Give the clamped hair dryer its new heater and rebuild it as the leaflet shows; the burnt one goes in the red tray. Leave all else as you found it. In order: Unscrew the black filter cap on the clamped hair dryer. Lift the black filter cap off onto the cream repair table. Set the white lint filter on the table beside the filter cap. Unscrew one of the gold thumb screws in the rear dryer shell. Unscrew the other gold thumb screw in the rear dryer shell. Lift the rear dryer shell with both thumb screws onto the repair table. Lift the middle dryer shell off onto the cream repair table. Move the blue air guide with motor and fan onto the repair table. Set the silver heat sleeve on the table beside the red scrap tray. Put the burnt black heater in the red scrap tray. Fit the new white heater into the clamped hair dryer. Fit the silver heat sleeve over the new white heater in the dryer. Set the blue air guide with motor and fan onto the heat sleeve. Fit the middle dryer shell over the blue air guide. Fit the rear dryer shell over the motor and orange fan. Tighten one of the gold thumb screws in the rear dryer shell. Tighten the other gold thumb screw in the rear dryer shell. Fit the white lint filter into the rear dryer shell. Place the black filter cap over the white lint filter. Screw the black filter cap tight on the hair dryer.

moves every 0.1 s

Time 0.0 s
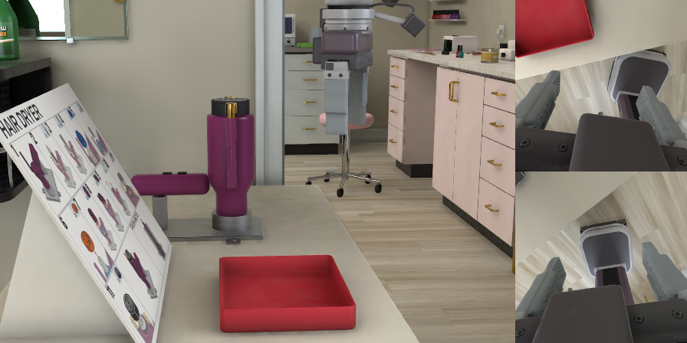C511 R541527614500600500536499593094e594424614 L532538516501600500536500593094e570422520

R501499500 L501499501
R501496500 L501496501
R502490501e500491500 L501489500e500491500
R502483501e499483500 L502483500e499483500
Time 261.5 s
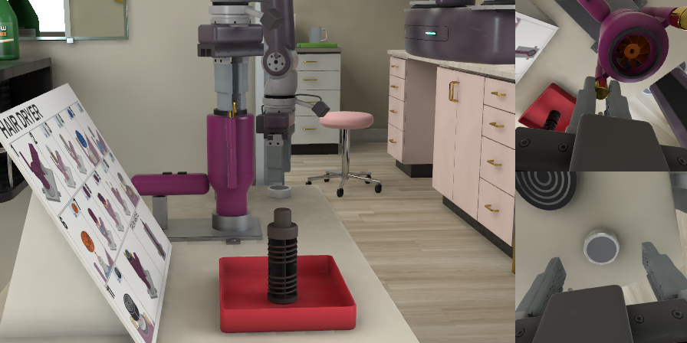C511 R511580635500600500519500598094e517453633 L490536557500600500579500561016e535427543

L501499500500555501500
L501499500500554501500
L501499500500555501500
L501499500500555501500
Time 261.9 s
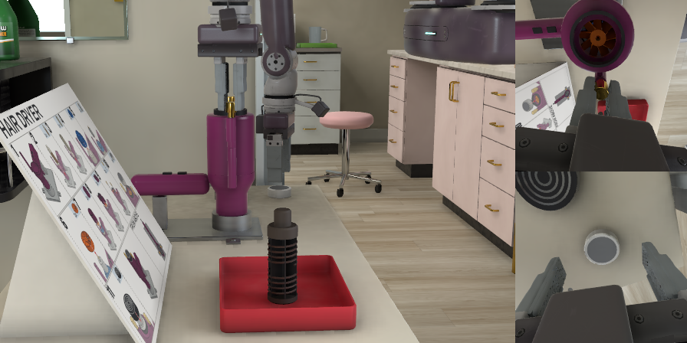C511 R511580635500600500519500598094e517453633 L490536557500600500596500471016e535427543

L501499500500555501500
L501499500500554501500
L501499500500554501500
L501499500500554501500
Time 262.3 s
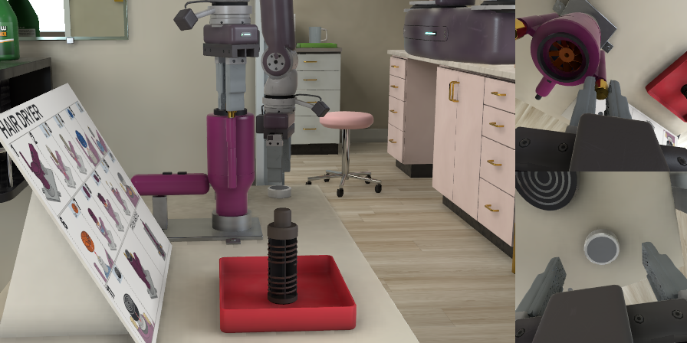C511 R511580635500600500519500598094e517452634 L490536557501600500543500410016e535427544

L501499500500555501500
L501499499500542501500
L501499499500519500500
hold
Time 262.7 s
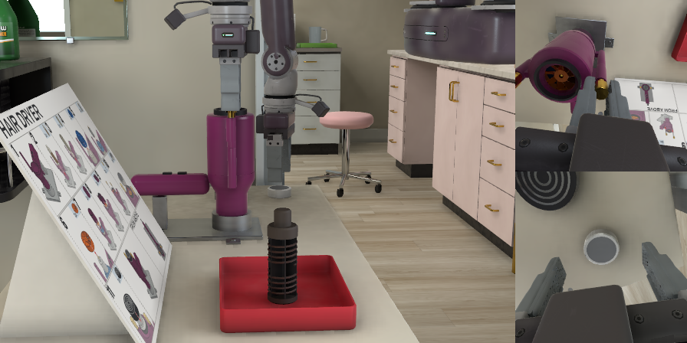C511 R511580635500600500519500598094e517452634 L490536557500600500496500400016e535427544

hold
L501499499500500500510
hold
hold
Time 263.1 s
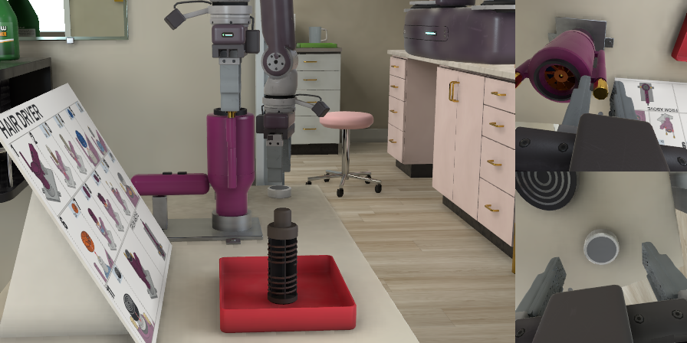C511 R511580635500600500519500598094e517453634 L490536557500600500495500400026e535427544

hold
L501499500500496500500
L501499500500477500500
L501499499500456500500
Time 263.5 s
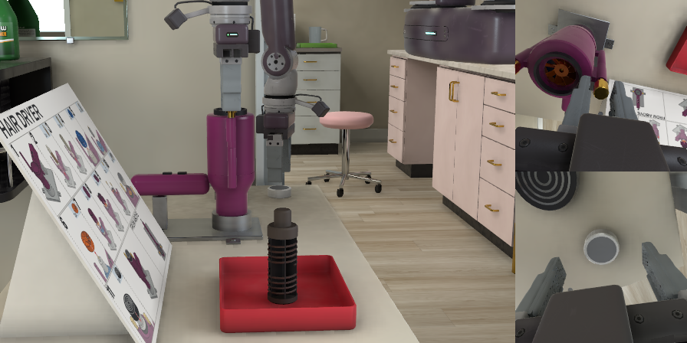C511 R511580635500600500519500598094e517453634 L490536557500600500520500402026e535427544

L502500499500447500500
L502500499500446500500
L501499500500446501500
L501499500500445501500
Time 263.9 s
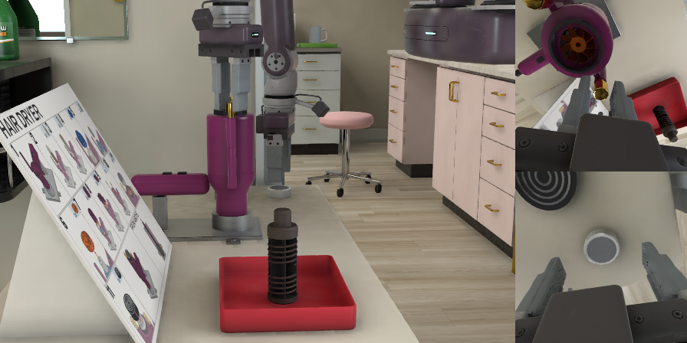C511 R511580635500600500519500598094e517453634 L490536557500600500580500440026e535427544

L501499499501445500500
L501499499501446500500
L501499499500446500500
L501499499500446500500
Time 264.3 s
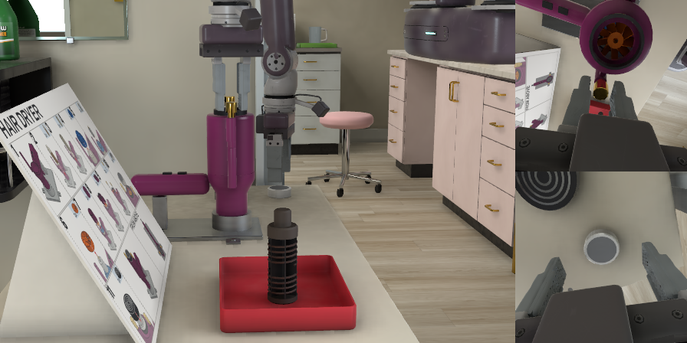C511 R511580635500600500519500598094e517453634 L490536557500600500598500519026e535427544

L501499500500445500500
L501499500501446500500
L501499499501446500500
L501499499500446500500
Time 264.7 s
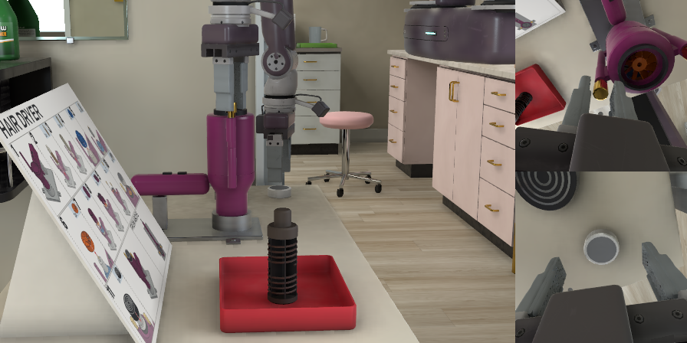C511 R511580635500600500519500598094e517453634 L490536557500600500543500590026e535427544

L501499499500445500500
L501500499501445500500
L501500499501445500500
L501499499500445500500
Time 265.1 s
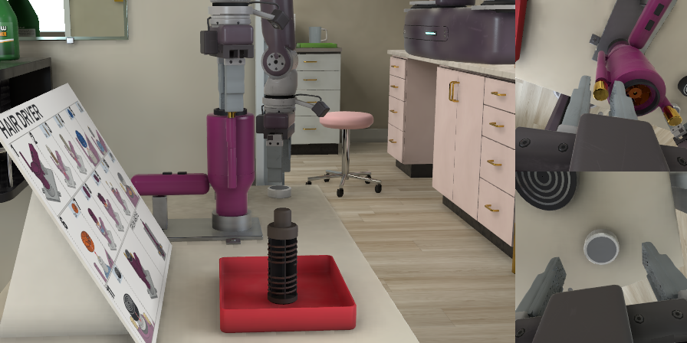C511 R511580635500600500519500598094e517453634 L490536557500600500461500592026e535427544

L501498500500445500500
L501499500500446500500
L501499499501445500500
L501499499501446500500
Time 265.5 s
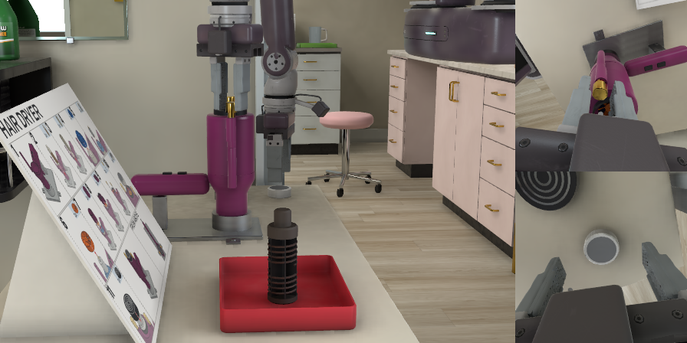C511 R511580635500600500519500598094e517453634 L490536557500600500409500542026e535427544

L502499499500446500500
L501500500500449500500
L501499500500468500500
L501499499
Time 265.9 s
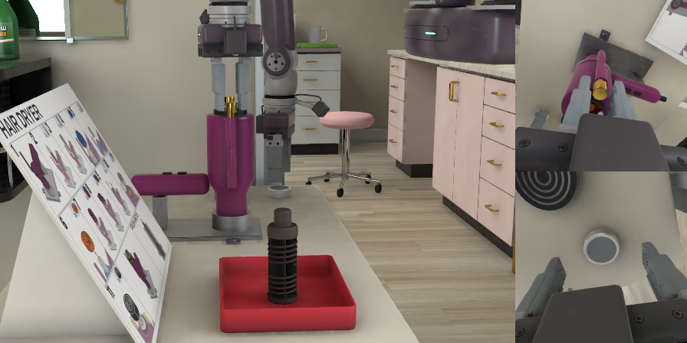C511 R511580635500600500519500598094e517453634 L490536557501600500403501474026e534427544

hold
hold
R501507500500500500468 L501499499500500501474
R501515500 L501499500500504501500
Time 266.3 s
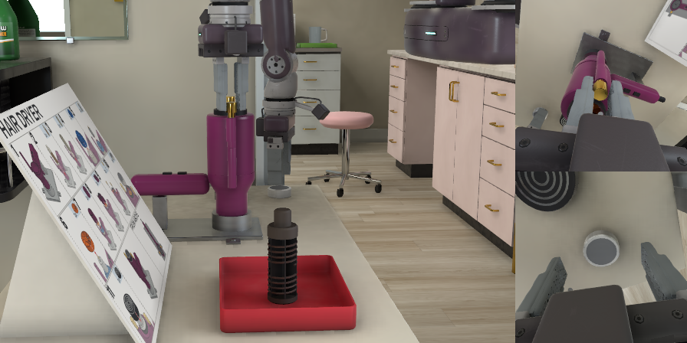C511 R512581635500600500519500598092e516454634 L490536557500600500404500474021e535427544

R501517500 L501499500500523500500
R501515499 L501499500500544500500
R501508499 L501499500500553500500
L501499500500555500500
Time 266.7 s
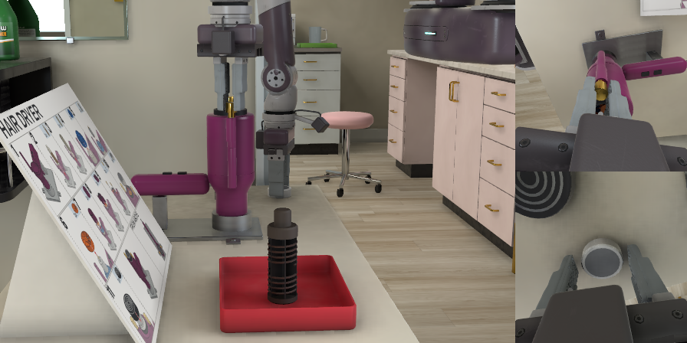C511 R511588635500600500519500598062e515460634 L490536557500600500408500538016e535427544

L501499500500555500500
L501499500500554500500
L501499500500555500500
L501499500500555500500
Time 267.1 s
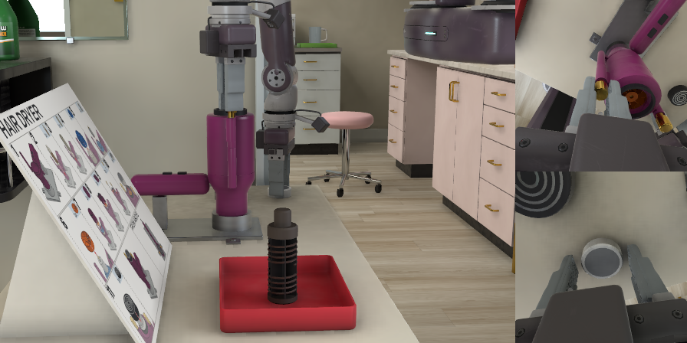C511 R512588635500600500519500598062e515460634 L490536557500600500457500590016e535427544

L501499499500555500500
L501499499500554501500
L501499499500555501500
L501499499499554500500
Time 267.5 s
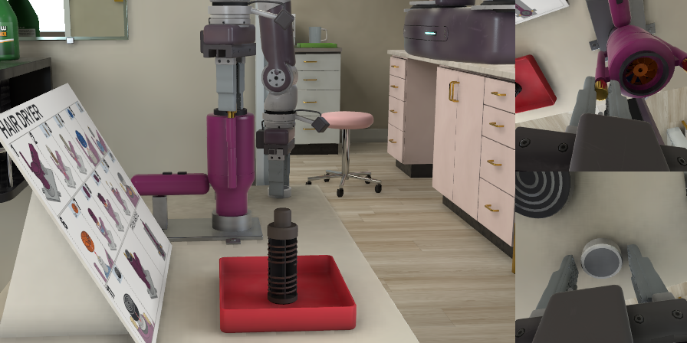C511 R512588635500600500519500598062e515460634 L490536557500600500539500592016e535427544

L501499499499554500500
L501499499500555501500
L501499499500554501500
L501499499500555501500
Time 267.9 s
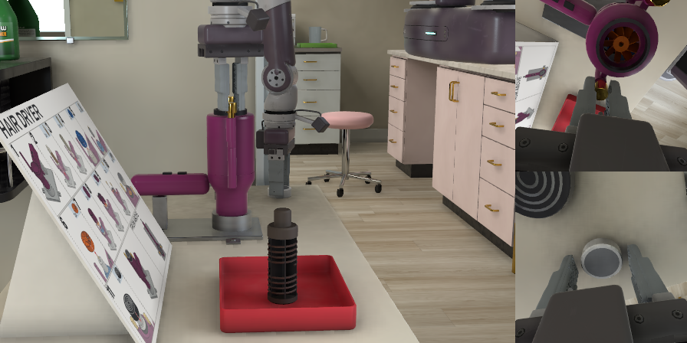C511 R512588635500600500519500598062e515460634 L490536557500600500597500523016e535427544

L501499499499555501500
L501499499499554501500
L501499499500554501500
L501499499500554500500
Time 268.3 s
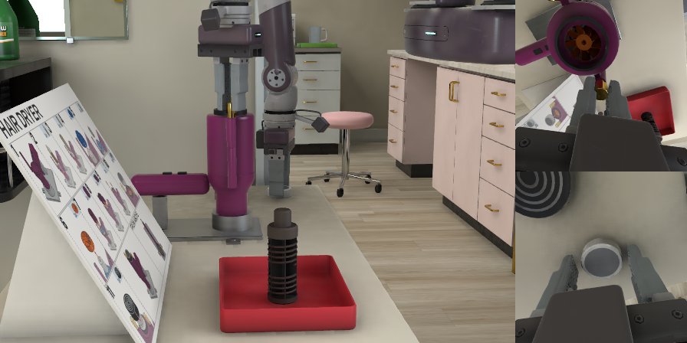C511 R512588635500600500519500598062e515460634 L490536557500600500583500444016e535427544

L500499499500555501500
L500499499500555501500
L500499499500554501500
L500499499500551501500
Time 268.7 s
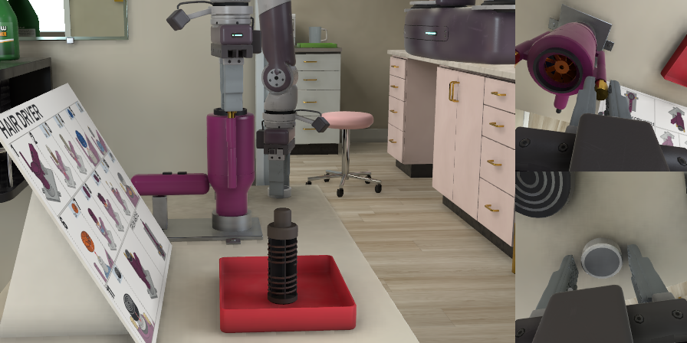C511 R512587635500600500519500598062e515460634 L490536557500600500514500401016e535427544

L500499499500531501500
L500499499500511501500
hold
hold
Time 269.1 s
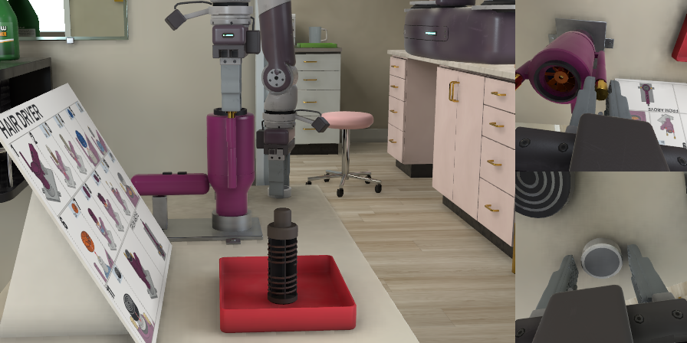C511 R512587635500600500519500598062e515460634 L490536557500600500495500400016e535427544

R501499500500500500478 L500499499500499500510
hold
hold
L501500499500500501500
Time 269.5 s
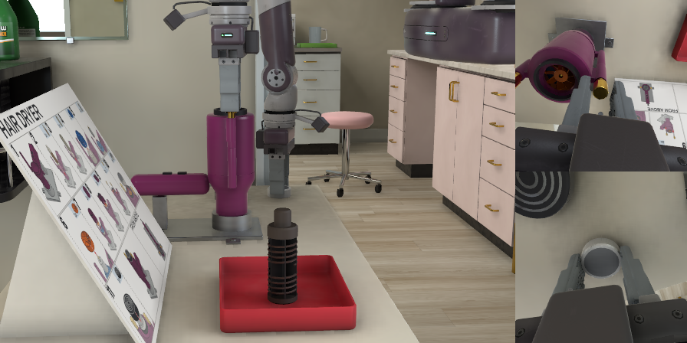C511 R512587635500600500519500598045e515460634 L490536557500600500495500400026e534427544

R501499499500500501492 L502499500500496501500
L502499500500477500500
L501499499500458500500
L501499499500449500500
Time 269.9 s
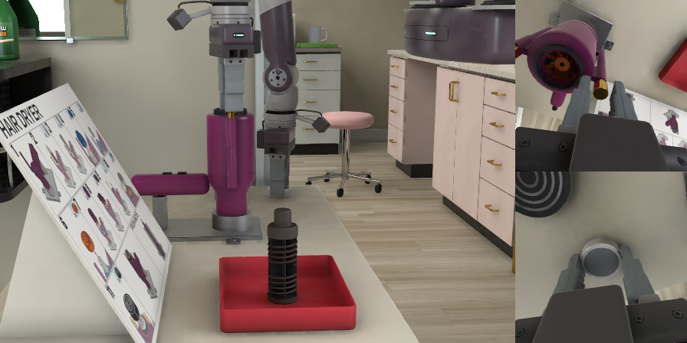C511 R512587635499600500519500598045e515460634 L490536557500600500538500408026e535427544

L501499499501448500500
L501500499500448500500
L501500499500447500500
L501499500500447500500
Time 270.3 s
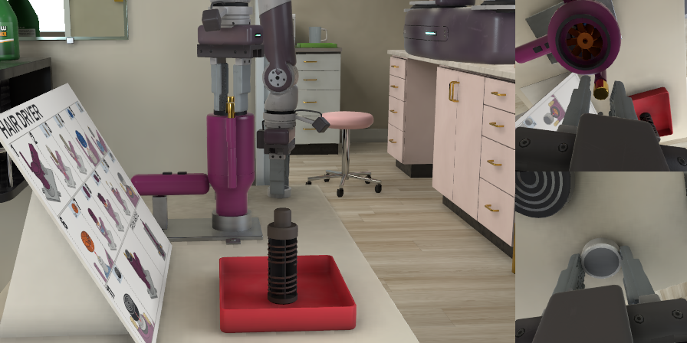C511 R512587635499600500519500598045e515460634 L490537557500600500593500464026e535427544

L501499500500448500500
L501499499500448500500
L501499499500448500500
L501499499500447500500
